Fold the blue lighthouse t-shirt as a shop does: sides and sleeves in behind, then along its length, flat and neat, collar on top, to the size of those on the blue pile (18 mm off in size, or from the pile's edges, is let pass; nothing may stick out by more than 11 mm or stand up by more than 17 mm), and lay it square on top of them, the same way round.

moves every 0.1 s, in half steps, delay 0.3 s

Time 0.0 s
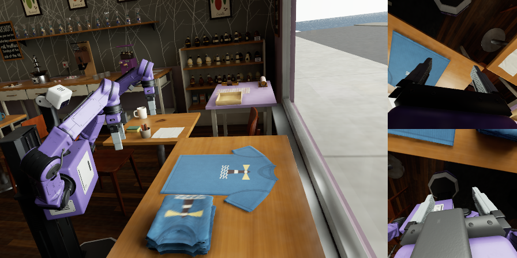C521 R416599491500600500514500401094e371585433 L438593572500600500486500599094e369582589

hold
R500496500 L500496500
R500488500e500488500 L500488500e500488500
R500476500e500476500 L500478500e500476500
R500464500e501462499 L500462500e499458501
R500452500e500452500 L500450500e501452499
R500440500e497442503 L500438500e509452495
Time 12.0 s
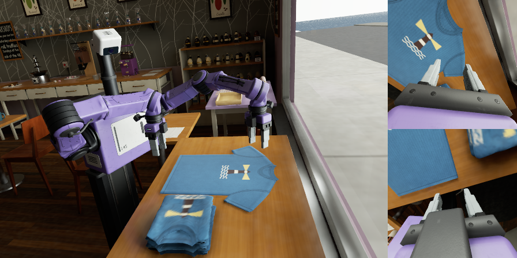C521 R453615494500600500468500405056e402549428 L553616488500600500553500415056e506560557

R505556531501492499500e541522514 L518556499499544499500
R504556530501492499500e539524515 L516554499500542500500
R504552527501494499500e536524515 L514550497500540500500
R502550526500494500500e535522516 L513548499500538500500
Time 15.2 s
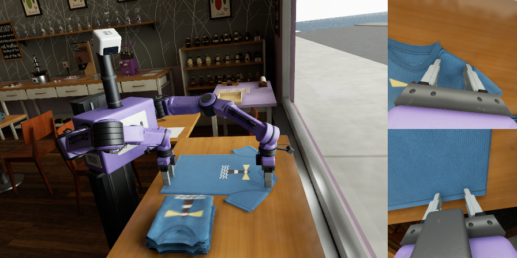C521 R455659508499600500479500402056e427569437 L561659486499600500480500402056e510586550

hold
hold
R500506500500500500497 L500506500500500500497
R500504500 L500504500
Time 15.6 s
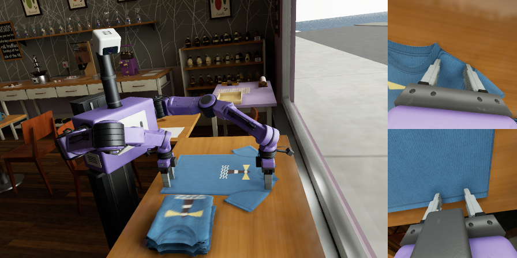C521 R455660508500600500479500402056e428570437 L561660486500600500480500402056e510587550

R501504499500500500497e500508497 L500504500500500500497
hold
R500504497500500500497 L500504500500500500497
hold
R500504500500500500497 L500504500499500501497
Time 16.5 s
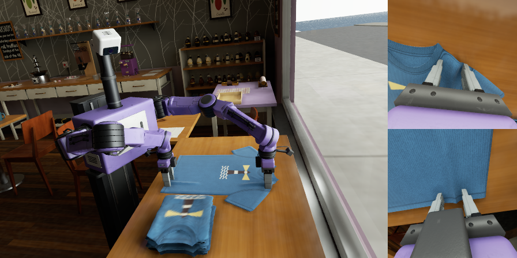C521 R455660508500600500479500402046e428570437 L561660486500600500480500402046e510587550

hold
R500504500500500500497 L501504499499500501497
R500504500
R500504500500500500497 L500504497500500500497
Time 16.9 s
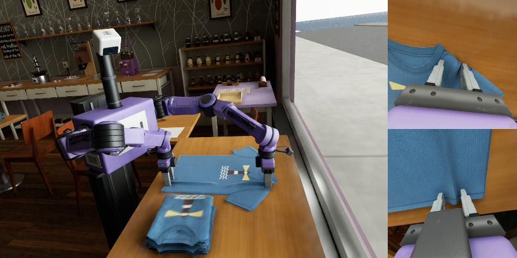C521 R455660508500600500479500402041e428570437 L561660486501600500480500402041e510587550

hold
R500504500500500500497 L500504500500502500497
hold
R501504499500500500497 L500504500500500500497
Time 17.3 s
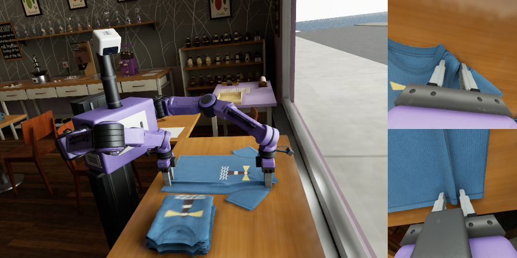C521 R455660508500600500479500402035e428570437 L561660486500600500480500402035e510587550

hold
R500504497500500500497 L500504500500500500497
hold
R499504499500500500497 L500504500499500501497
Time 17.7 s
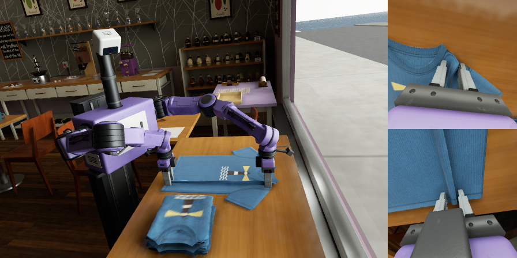C521 R455660508500600500479500402030e428570437 L561660486500600500479500402030e510587550

hold
R500504500500500500497 L500504497500500500497
hold
R500504500500500500497 L500504497500500500497
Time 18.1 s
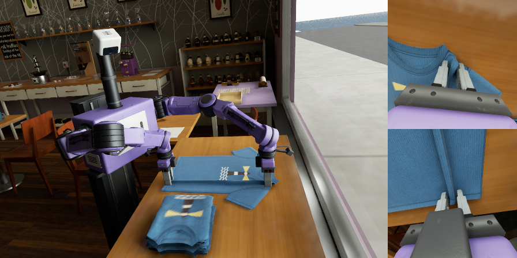C521 R455660508500600500479500402025e427570437 L561660486501600500479500402024e510586550

L500504500
R500504500500500503497 L500504500499500501497
hold
R501504499500500500497 L500504500500500500497
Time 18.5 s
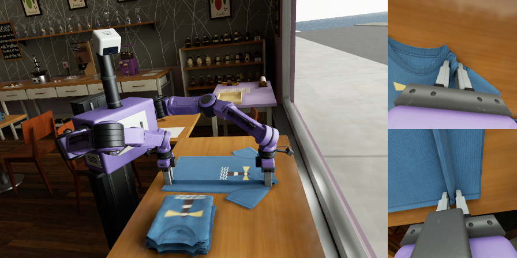C521 R455660508501600500479500402020e428570437 L561660486501600500479500402019e510587550

R501504499500500500500
R500504497500500500497 L500504500500500500497
hold
R500504500500500500497 L501504499501500501497
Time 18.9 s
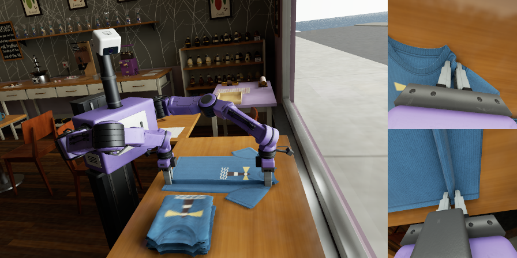C521 R455660508500600500479500402015e428570437 L561660486500600500480500402014e510586550

hold
R500504500500500500497 L500504497500500500497
hold
hold
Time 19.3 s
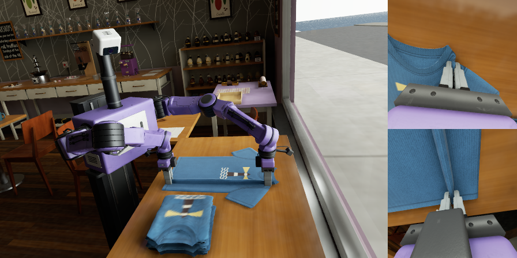C521 R455660508500600500479500402011e428570437 L561660486500600500480500402007e510586550

hold
R499504499500500500497
L500504500500500500490
hold
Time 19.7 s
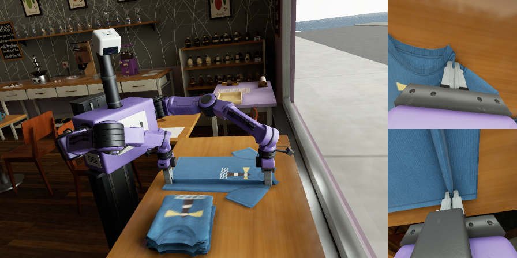C521 R455660508500600500479500402008e428570437 L561660486501600500480500402004e510587550

hold
hold
R500504500501500501490
hold
hold
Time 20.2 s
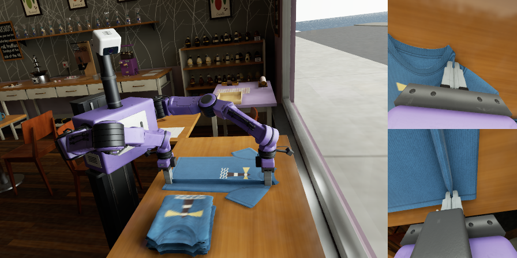C521 R455660508501600500479500402005e428570437 L561660486501600500479500402004e510586550

hold
R500500500 L500498500
R501494501 L501494501
R500490503 L500490503
R501486504 L501486504e505500509
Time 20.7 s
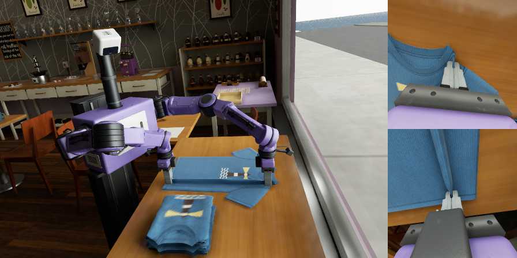C521 R455660508500600500479500402005e427570437 L561660486501600500479500402004e510586550

R500484506 L500482506e505496511
R500480506 L498480507
R498476507e498492504 L500476508
R500472508e498490504 L500472511
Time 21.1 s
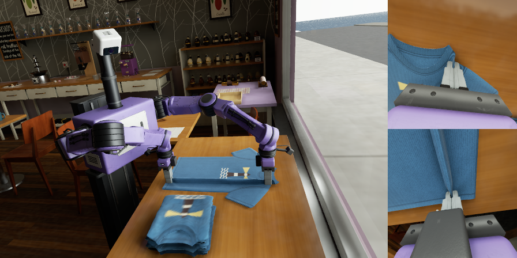C521 R455659508500600501479500402005e427569437 L561659486501600500479500402004e511586551

R500468508e497486506 L500468511
R501462510500498500500e496480507 L501462513
R500458511e494480506 L501458516500498503500
R500454511e493478507 L502454517
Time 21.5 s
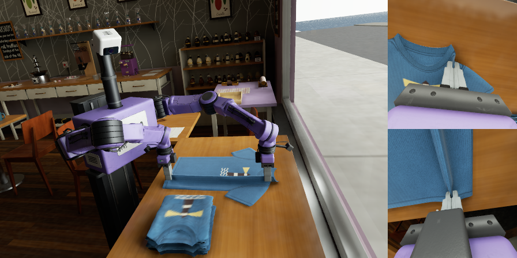C521 R455655509500600500479500402005e427567437 L561655488501600500479500402004e512584554

R500452511499498501500e493476507 L501450518
R498448510e491476505 L500448520500498500500
R498446510500498500500e490472507 L500444520
R498444510500496500500e487472504 L501444521500496500500
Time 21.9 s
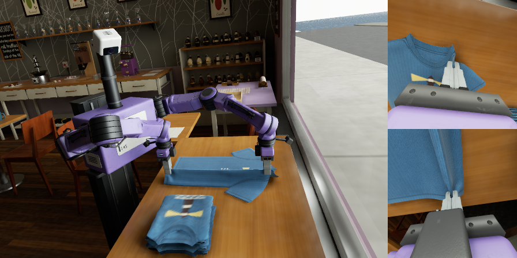C521 R456648511500600500480500402005e426564438 L562649490500600500480500402004e512580557

R498446507e487474504 L501444518
R498446504500496500500e486476503 L501446518500496500500
R498446504500496500500e484476501 L501446518500496500500
R499446501e483476502 L500446517
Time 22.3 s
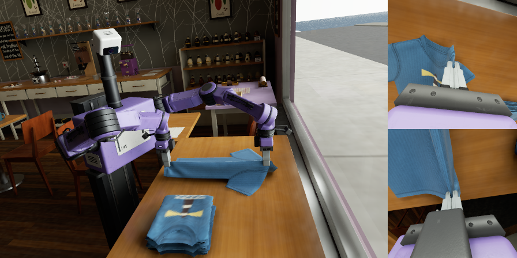C521 R455639513500600500482500402005e424559439 L562639493500600499481499402004e513575561

R496446501500496500500e482476501 L500444517501496501500
R496448498500496500500e482478498 L500448514501496501500
R496464498 L500462508
R499482499 L498482504501498499500
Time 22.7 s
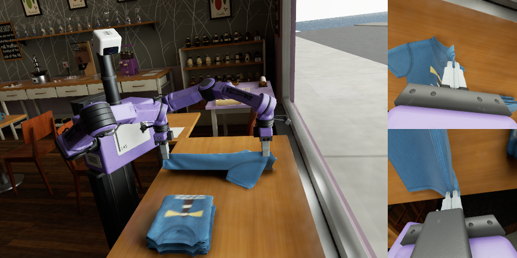C521 R455629514500600500484500401005e420554439 L562629497500600499484499401004e512569565

L500494500
hold
hold
hold
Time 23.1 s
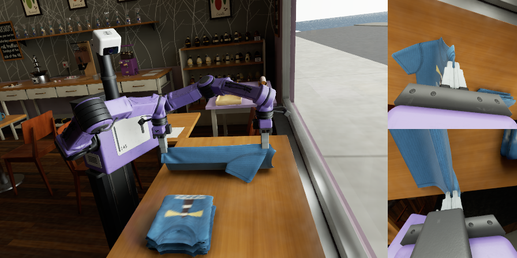C521 R455623513500600500486500401005e419552439 L562623498500600500485500401004e512567566

hold
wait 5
R497482497500498500500 L498482504500498500500
R497464494500496500500 L498464507500496500500
R496448490500494500500e478484494 L497448511500494500500
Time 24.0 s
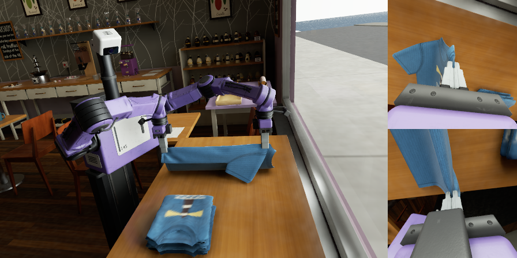C521 R455623513500600500486500401005e419552439 L562623498500600500485500401004e512567565

R495444489499494501500e478484494 L497444514500492500500
R492444486499492501500e478486491 L497444517500492500500
R493444484499490501500 L498444518500490500500
R493444481500490500500 L498444521500490500500
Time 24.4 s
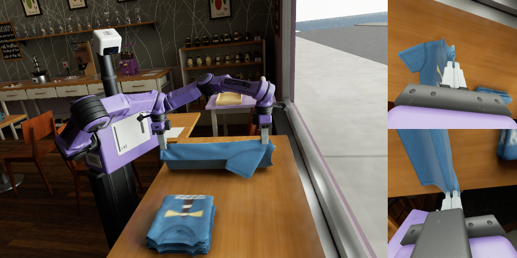C521 R454617512500600500488500401005e417550439 L562618499500600500488500401004e511565566

R495444480500488500500 L497442523500488500500
R495444477500488500500 L495442524500488500500
R493444476500486500500e475492488 L497442525501486501500
R495446474499486501500e476494487 L497446528501486501500
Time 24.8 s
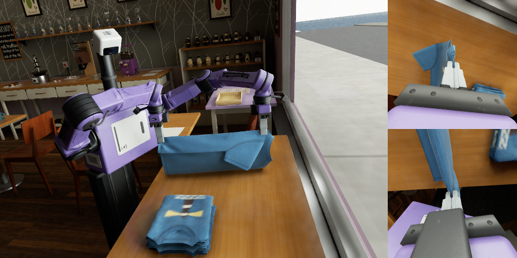C521 R453608510500600500493500400005e413548437 L561608503500600500493500400004e510561568

R496446473499486501500e478496488 L497446528501486501500
R498446472499484501500e479494490 L495446530500484500500
R498448472500484500500 L494448531500484500500
R499450470500482500500 L492450532500484500500
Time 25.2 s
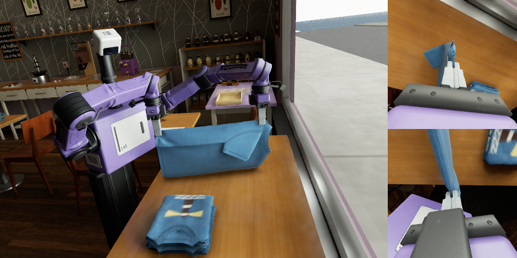C521 R453599505500600500501500400005e408546435 L561599507500600500501500400004e508557571

R501452469500482500500 L492452532500484500500
R502454468499482501500 L494454534500482500500
R502456468499484501500 L494456534500482500500
R502458468499482501500 L494458534501482501500
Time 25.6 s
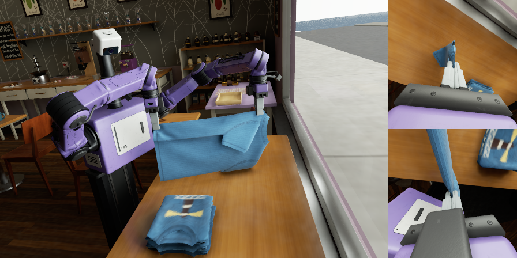C521 R452590501500600500511500401005e404545433 L560590512500600500510500401004e506553574

R505460468500482500500e489504491 L491460531501482501500
R508462462500482500500e492506489 L491462531501480501500
R509466458500480500500 L489464529500480500500
R511468454500480500500 L488466528500480500500
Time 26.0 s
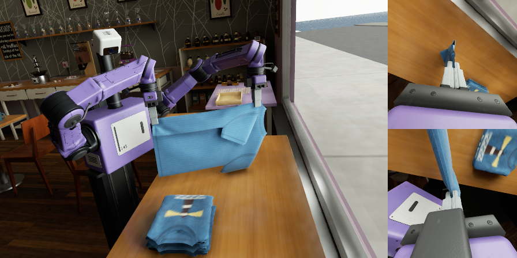C521 R453582495500600500521500402005e401544432 L559582518500600500520500402004e504549578

R510468449500478500500 L487466527500478500500
R511468445499478499500 L484468524500478500500
R513470441497478500500 L481470521501476501500
R515472441499478501500 L478472518501478501500
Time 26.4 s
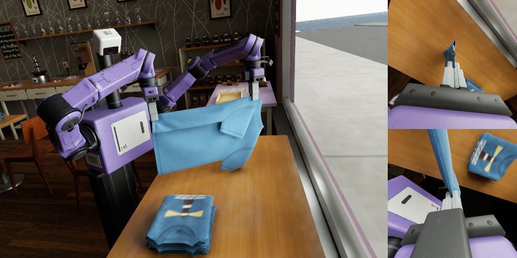C521 R455576488500600501532501405005e399545430 L557577523500600500532500405004e502546581

R517476442499478501500e496512490 L480474517501478501500e487488515
R517478445500478500500 L480478514500480500500
R517480448499480499500 L480480514500480500500
R517484454500482500500 L481482512500482500500
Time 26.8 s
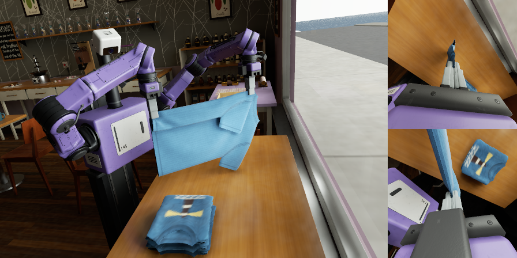C521 R457571478500600500544500410005e397546428 L554571526500600500544500410004e499542584

R514486459500484500500e490494501 L483484511500484500500
R512490466500486500500e490490504 L486488508500486500500
R511490471499488499500e489488505 L487490507500488500500
R509492478499490499500e493492504 L489494505500490500500
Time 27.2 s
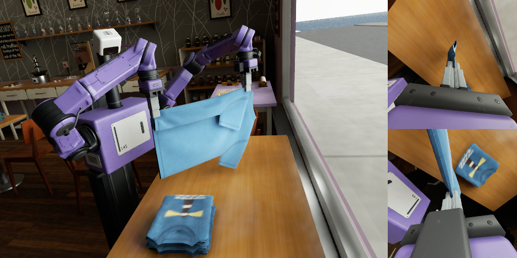C521 R460568470500600500554500416005e396547427 L550568528500600500554500416004e497540587

R509494480e496494504 L490494504500492500500
R507494485500494500500 L491494503500494500500
R505494487 L494496503501494501500
R503496492500496500500
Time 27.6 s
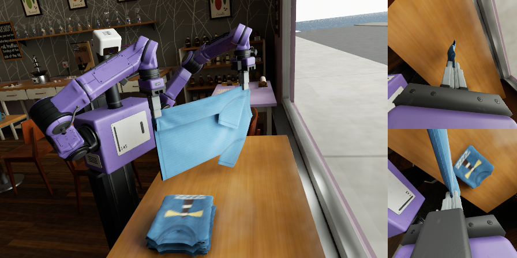C521 R462567465500600500560500420005e395546427 L548567530500600500559499420004e495539588

L499498501
hold
hold
hold
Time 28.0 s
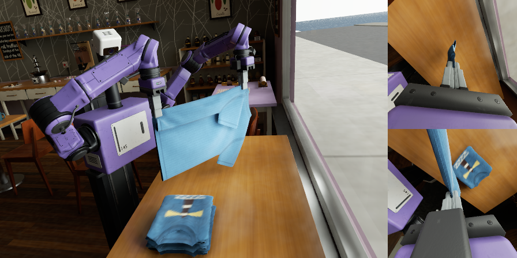C521 R462566463500600500562500421005e395546427 L547566530500600500562500421004e494538589

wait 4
B500500501
B501500509
B501500523
R501500501 L500500503 B502500540
R503500506499498501500 B503500554
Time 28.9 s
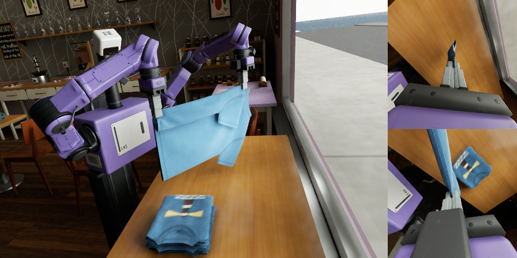C521 R463566463500600500562500422005e395546427 L547566531500600500562500422004e494538589

L501500507 B505500565
B505500571
L500500503 B505500573
R500500500 B504500569
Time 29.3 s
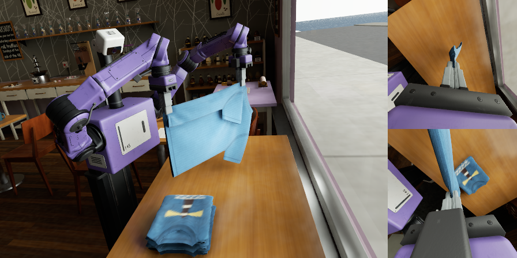C521 R472566471500600500571500430005e407546428 L548566548500600500571500430004e489538598

B504500561
B503500549
B503500535
R499500496 L500500494 B501500518
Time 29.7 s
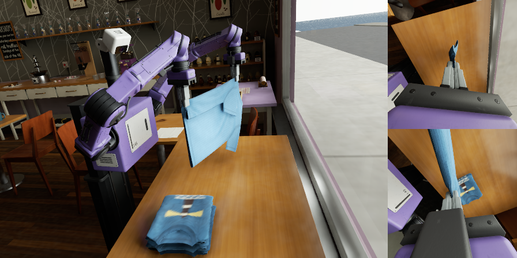C521 R487566488500600500584500446005e431545432 L545566579500600500584500446004e477538616

R497500494
L500498494
hold
hold
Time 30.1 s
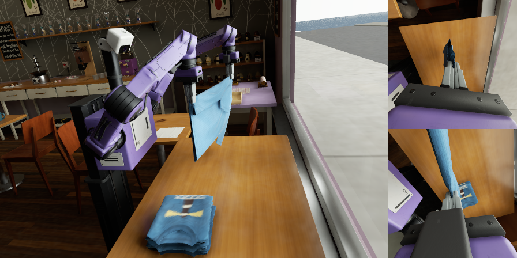C521 R492566496500600500589500454005e444545436 L542566592500600500588500453004e469538624

R500500500500500500500
R500500500
hold
hold
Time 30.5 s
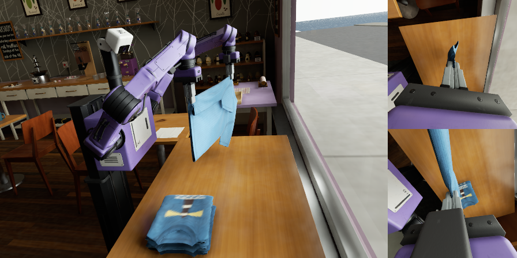C521 R491566495500600500588500453005e443546436 L542566591500600500588500453004e470538623

hold
L500500500
hold
hold
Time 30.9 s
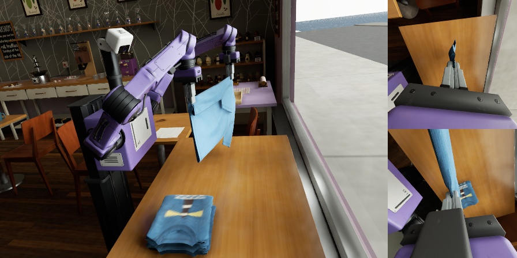C521 R491566495500600500588500453005e443546436 L542566591500600500588500453004e470538623

hold
hold
hold
hold
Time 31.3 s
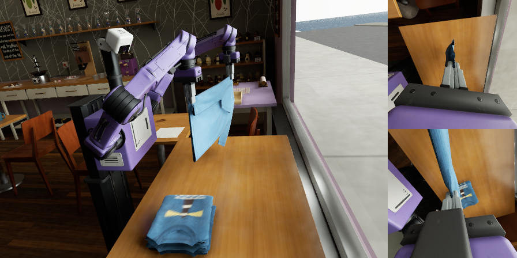C521 R491566495500600500588500453005e443546436 L542566591500600500588500453004e470538623

hold
hold
hold
hold
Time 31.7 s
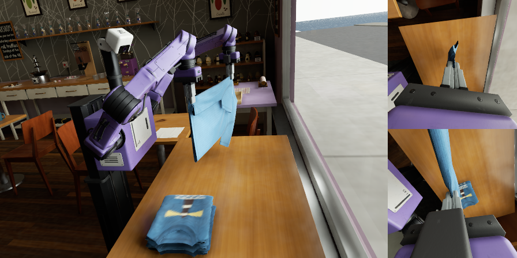C521 R491566495500600500588500453005e443546436 L542566591500600500588500453004e470538623

hold
hold
hold
hold
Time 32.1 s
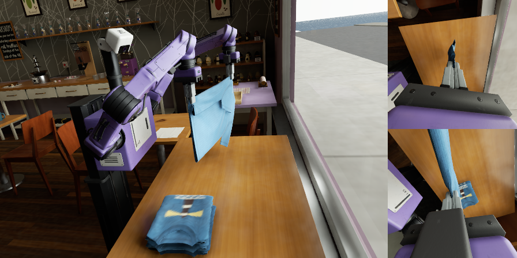C521 R491566495500600500588500453005e443546436 L542566591500600500588500453004e470538623

hold
hold
hold
hold
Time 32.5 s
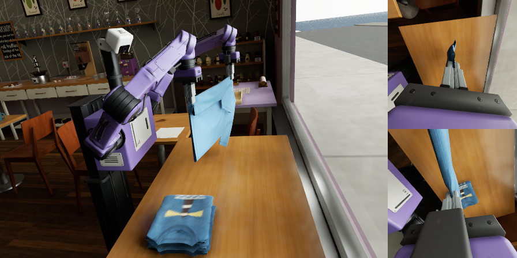C521 R491566495500600500588500453005e443546436 L542566591500600500588500453004e470538623

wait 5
R506500497500498500500 L500500500500498500500
R514502495500496500500e501498504 L501502499500496500500
R529504489500492500500e504496507 L503502500500492500500
R540504484500490500500 L506504500500488500500
R550506480500488500500 L507504502500486500500
R556506477500486500500e515504513 L508506500501486499500
